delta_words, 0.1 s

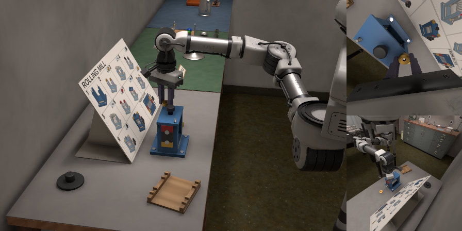R -18 639 1235, 1 100 1, -80 0 59, 27. Base. Camera 788, 1 49 87, 100 -1 0

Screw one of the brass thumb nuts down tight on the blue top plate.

R left 1 up 1 near 1 cw 28 tipleft 1 close 27 B500500500
